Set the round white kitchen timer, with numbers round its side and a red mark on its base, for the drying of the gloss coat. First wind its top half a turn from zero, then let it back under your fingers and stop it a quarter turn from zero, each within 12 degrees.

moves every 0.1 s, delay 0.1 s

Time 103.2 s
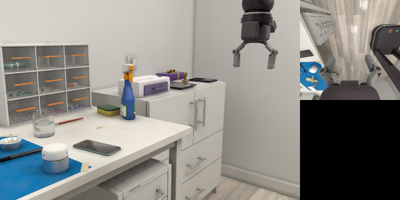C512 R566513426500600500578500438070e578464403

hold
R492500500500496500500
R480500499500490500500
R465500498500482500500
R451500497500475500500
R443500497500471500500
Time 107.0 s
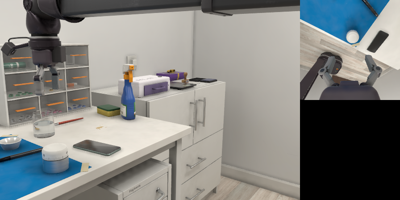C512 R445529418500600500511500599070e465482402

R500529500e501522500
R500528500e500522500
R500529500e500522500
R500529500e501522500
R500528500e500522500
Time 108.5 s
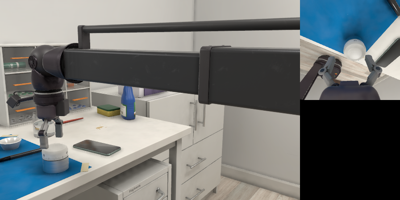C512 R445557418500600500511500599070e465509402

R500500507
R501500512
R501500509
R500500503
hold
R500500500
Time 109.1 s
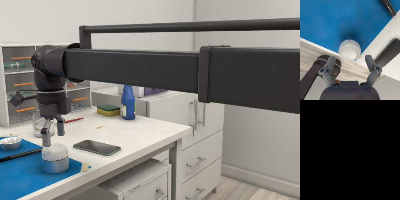C512 R445557422500600500511500599070e465509406

hold
R500505500e501505500
R500513500e501513500
R500519500e501519500
R500518500e501518500
R500512500e501513500
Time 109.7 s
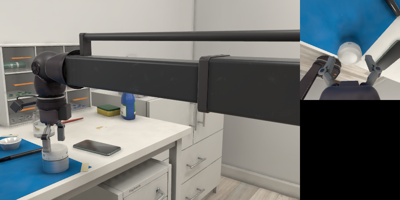C512 R445563422500600500511500599070e465515405

hold
hold
hold
hold
R500500500500500500479
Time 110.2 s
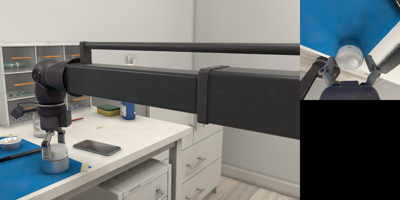C512 R445565422500600500511500599070e465516405

hold
hold
hold
hold
hold
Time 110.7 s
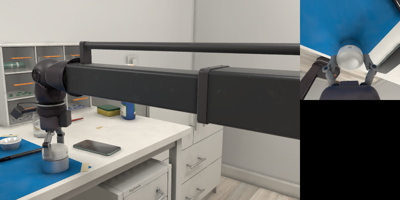C512 R445565422500600500511500599060e465516405

hold
R501502500
R501504500
hold
hold
hold
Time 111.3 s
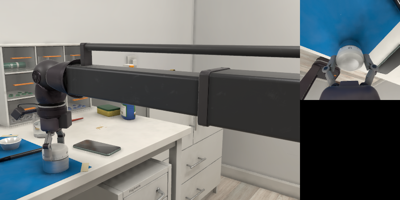C512 R445566421500600500511500599061e465517405

R500501500499510500500
R500501500499523500500
R500501500500536500500
R500501500500544500500
R500501500500548500500
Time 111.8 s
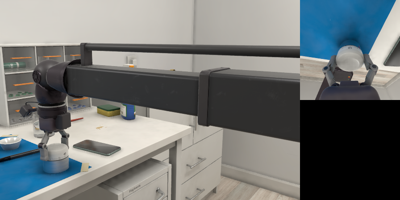C512 R445566422500600500555500584060e465517405

R500501500500549500500
R500501500499549500500
R500501500499550500500
R500501500500550500500
R500501500500549500500
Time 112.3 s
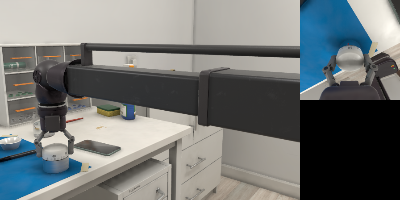C512 R445566422500600500600500509060e465517406

R500501500500549500500
R499501500500549500500
R499501500500550500500
R499501500499550500500
R499501500499549500500
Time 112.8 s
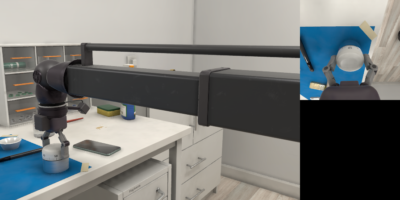C512 R446566422500600500569500428060e465517406

R499501500500549500500
R499501500500549499500
R499501500500544499500
R499501500499535500500
R499501500499522500500
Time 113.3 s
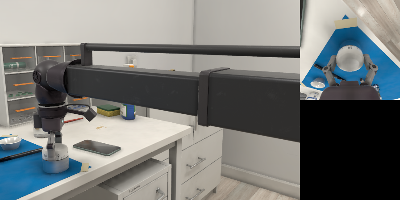C512 R446566421500600500496500400060e465517405

R499501500500510500500
hold
hold
R499501501500489500500
R499501501500477500500
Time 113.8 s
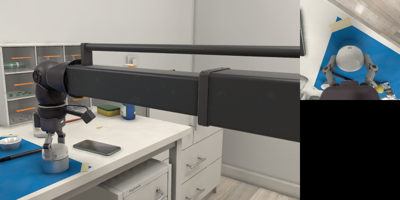C512 R446566421500600500494500400060e465517405

R499501500500464500500
R499501500500455500500
R499501500500451500500
R499501500499451500500
R499501500499450500500
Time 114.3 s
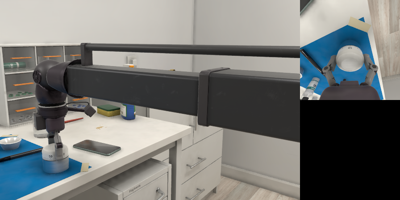C512 R446566422500600500566500425060e465517405

R499501500500450500500
R499501500500454500500
R499501500500463500500
R499501500500475500500
R500501500500487500500
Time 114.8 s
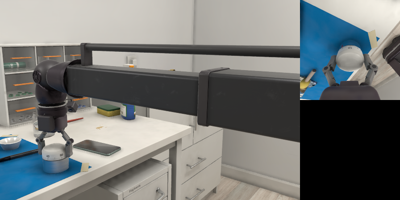C512 R445566422500600500599500487060e465517405

hold
hold
hold
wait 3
R500501501500500500510
hold
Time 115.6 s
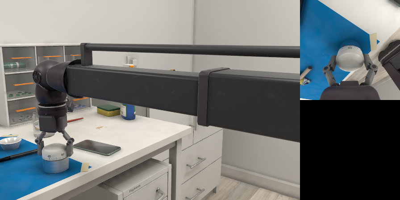C512 R445566422500600500600500491062e465517405

R500500500
hold
hold
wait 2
R500499500
R500494500e500494500
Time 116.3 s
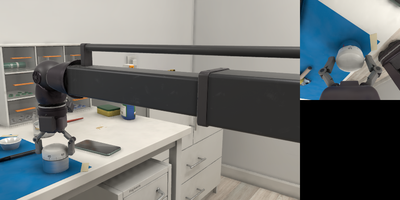C512 R445566422500600500600500491070e465517405

R500486500e500487500
R500479500e500480501
R500473500e500478501
R500470500e500477500
R500471500e500478500
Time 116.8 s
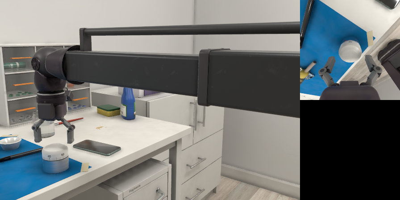C512 R445556422500600500600500491070e465507405

R500471500e500478500
R500471500e500478501
R501471500e500478501
R501474501e500478501
R500481501e500481501
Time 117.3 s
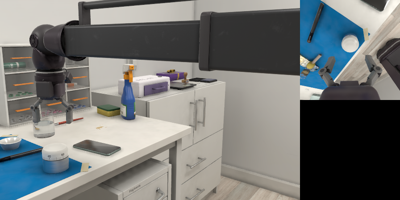C512 R445544422500600500600500491070e465495405

R500490500
hold
R500501500
hold
hold
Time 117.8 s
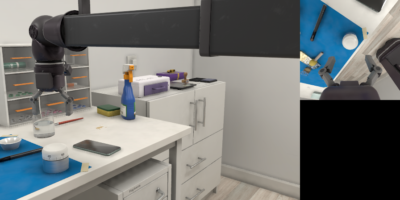C512 R445541422500600500600500491070e465492405

hold
hold
hold
hold
hold
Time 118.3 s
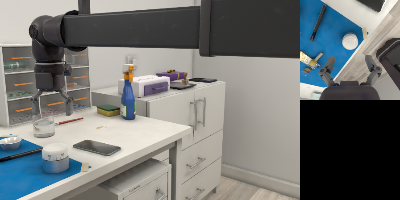C512 R445541422500600500600500491070e465492405

hold
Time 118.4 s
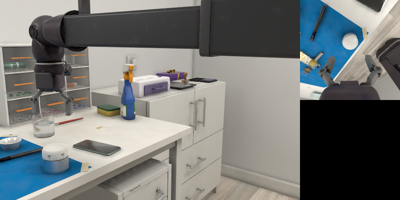C512 R445541422500600500600500491070e465492405

hold
hold
hold
hold
hold
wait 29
done
